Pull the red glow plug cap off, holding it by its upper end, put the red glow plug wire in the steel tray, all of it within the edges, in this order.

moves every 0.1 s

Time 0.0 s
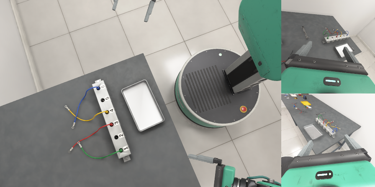C577 R488674361470540413406470519110e547710467 L533675225412544519514487598110e657701198

R501499501 L501499501
R500502494
R498505484500501499493
R495508473500502498500
R494510465501503497484
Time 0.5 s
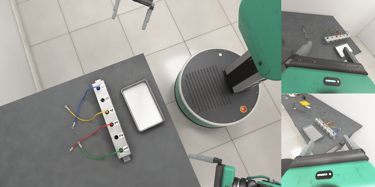C577 R486677352469541414406472520094e543712462 L533675225412544519514487598110e657701198

R493510459501504496500
R493510455501505496487
R493509452501506496500e477511452
R493508451501506495486e478510448
R492508451501506495500
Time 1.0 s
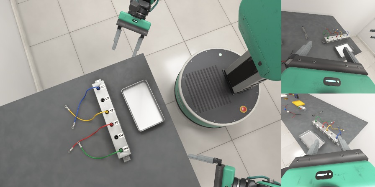C577 R482682325465546418406480529066e530717438 L533675225412544519514487598110e657701198

R492509451501506495486
R492509452501506494500
R492510452501507494488
R492512452501507494500
R492514453501507494493
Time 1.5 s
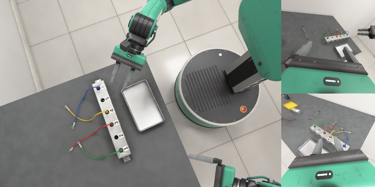C577 R477689297461552424409490540033e523718411 L533675224412544519514487598110e657701198

R491516455501507494500
R491520456501507494500
R492525460501507494500
R492528466501506494500e508504465
R493529474501505496500
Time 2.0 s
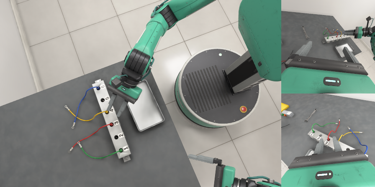C577 R472702275459559431413498550033e524718389 L533675224412544519514487598110e657701198

R494528483501504497500
R496522491
R498516496499501499500
R499509499
R500503500
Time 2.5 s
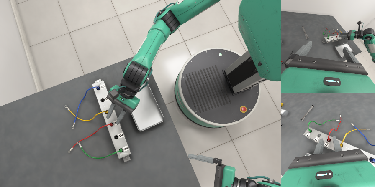C577 R471711270458560432415500553033e527720384 L533675225412544519514487598110e657701198

hold
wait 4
R501498503
hold
R501498502
hold
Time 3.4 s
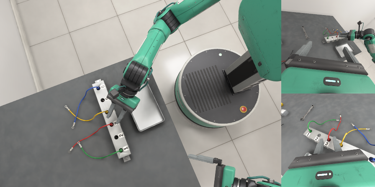C577 R471711271458560432415500553033e527720385 L533675224412544519514487598110e657701198

hold
R498502497
R496506494
R495509492
R495509492
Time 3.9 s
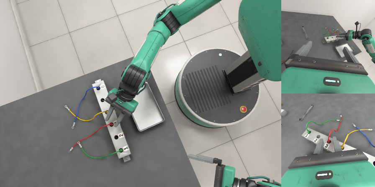C577 R469715267458560432415500553033e527720383 L533675224412544519514487598110e657701198

R496509495501500501500
R498508498501500501490
R500506499
R500504500
R500502500
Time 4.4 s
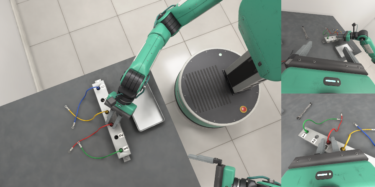C577 R467719266458560433415499553023e528720381 L533675224412544519514487598110e657701198

hold
hold
R501498501499500500478
hold
hold
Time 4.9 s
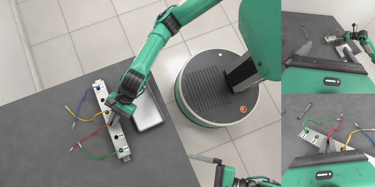C577 R468719266458560432415500553009e528720381 L533675224412544519514487598110e657701198

hold
hold
R501494501
R501489501
R501481501
R500472502
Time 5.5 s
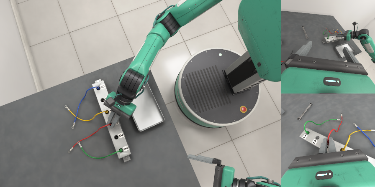C577 R467714265458560432415500553009e527719381 L532675224412544519514487598110e657701198

R496466503
R490472503
R484468503
R482463503500499500500e486477490
R487461503501493500500e485474493
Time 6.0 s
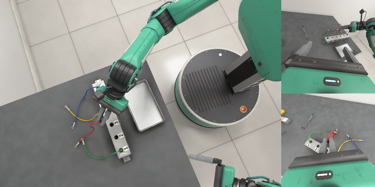C577 R460696266459560431414500551009e520709378 L532675224412544519514487598110e657701198

R493461503501486500500e483471497
R498463503500483500500e484473499
R501467503500482500500e486474498
R504469503501481500500e488474496
R506469504501481500500
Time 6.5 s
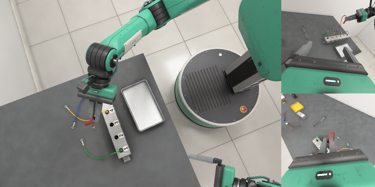C577 R460678267484562423402499519009e512695377 L533675224412544519514487598110e657701198

R508471505501482500500
R509472506501482500500
R512473507501482500500
R514474509500482500500
R516477512500482500500
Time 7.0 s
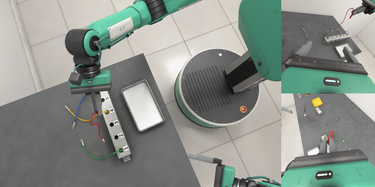C577 R466663271511563423401499484009e508682375 L533675224412544519514487598110e657701198

R520480515501482500500
R524483518501482500500e497489497
R529487522501482500500e498496500
R535494526501482500500e500506505
R538500530501483500500e499511515
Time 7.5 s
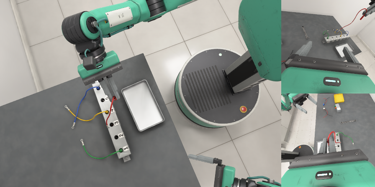C577 R481657282536564432412498452009e507679376 L533675224412544519514487598110e657701198

R537506530501485499500e495508529
R534512528501488499500e495508533
R529515524501491499500
R525515520501494499500e502514521
R520514515500496500500e500508522
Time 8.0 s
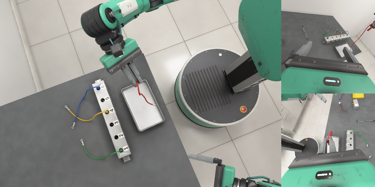C577 R497664295548565441422500437009e505686391 L533675224412544519514487598110e657701198

R515512512500497500500e500506518
R510509509
R506505506
R504502503500499500500
hold
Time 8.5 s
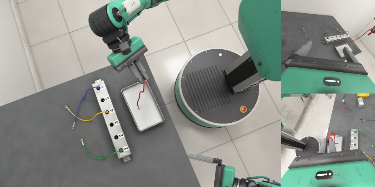C577 R501667298550565442424500435009e506689397 L533675224412544519514487598110e657701198

hold
hold
hold
hold
hold
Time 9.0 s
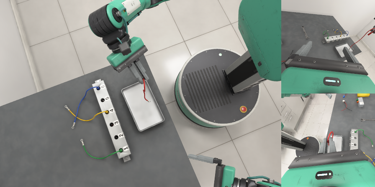C577 R501667298550565442424500435009e506689397 L533675225412544519514487598110e657701198

R501506500500498499500
R501515499499496499500
R501522497499493500500
R502525497499492502500
R502528498500492505500
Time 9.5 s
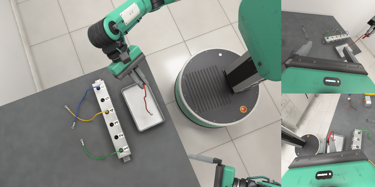C577 R502678296555565447432498427009e507692395 L533675224412544519514487598110e657701198

R501529499500491509500
R500529500500491512500
R499529501501491514500
R498527502501492515500
R497526503501492516500
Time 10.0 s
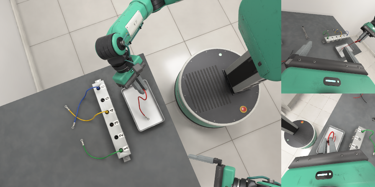C577 R501695296546578457447484416009e508695396 L533675224412544519514487598110e657701198

R497526504501492516500e502504503
R496525504502493516500e502504503
R495525504502494516500
R495525505502494516500
R495524505501494515500
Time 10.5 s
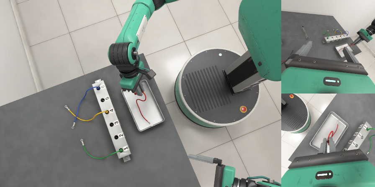C577 R498709298525590464466473410009e509696399 L533675224412544519514487598110e657701198

R495523505501494513500
R496523504501495512500
R496522503501496510500
R498520503501497508500
R499518502501498507500
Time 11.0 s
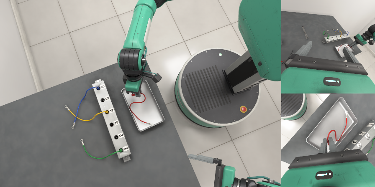C577 R496722299510594467479470407009e510699404 L533675224412544519514487598110e657701198

R499514502500499505500
R500509502
R501504501500499501500
hold
hold
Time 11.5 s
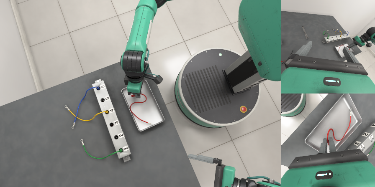C577 R496726299507594467481469407009e511700405 L533675224412544519514487598110e657701198

hold
hold
hold
hold
hold
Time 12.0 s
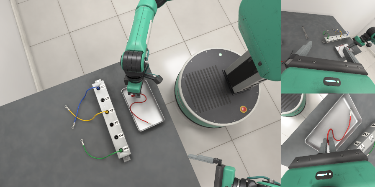C577 R496726299507594467481469407009e511700405 L533675224412544519514487598110e657701198

hold
hold
R501499501500500500520
hold
hold
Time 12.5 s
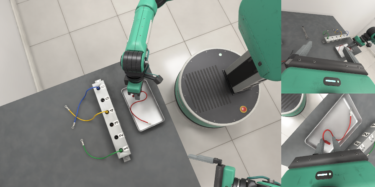C577 R496726299507594468481469407029e511700405 L533675224412544519514487598110e657701198

hold
R500497502
R500494503
R500490504e500500500
R500485505
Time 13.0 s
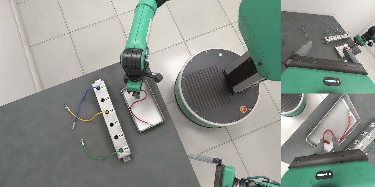C577 R495723300507594467481469407029e511700405 L533675224412544519514487598110e657701198

R500481505
R499477506
R499473506499501500507
R500470505
R500469504500500500525
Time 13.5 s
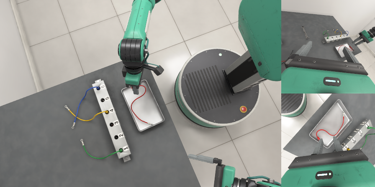C577 R495709303507594467481469407046e508694406 L533675225412544519514487598110e657701198

R500471503
R501475503500500500511
R501479503
R500484502
hold
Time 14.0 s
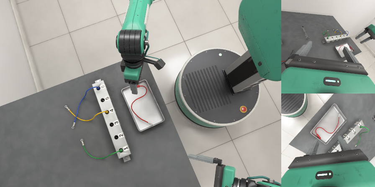C577 R495698303507594467481469407068e505687404 L533675225412544519514487598110e657701198

R501498501
hold
hold
hold
hold
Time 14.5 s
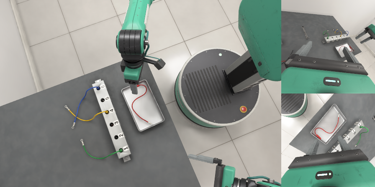C577 R495698303507594467481469407068e505687404 L533675224412544519514487598110e657701198

hold
hold
hold
hold
hold
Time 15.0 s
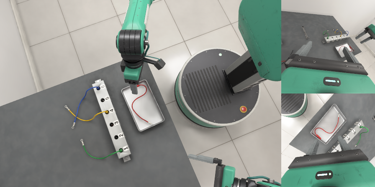C577 R495698303507594467481469407068e505687404 L533675224412544519514487598110e657701198

hold
hold
hold
hold
hold
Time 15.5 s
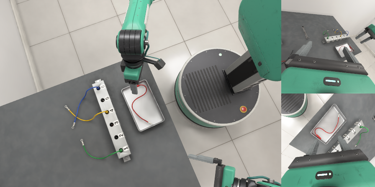C577 R495698303507594467481469407068e505687404 L533675224412544519514487598110e657701198

done
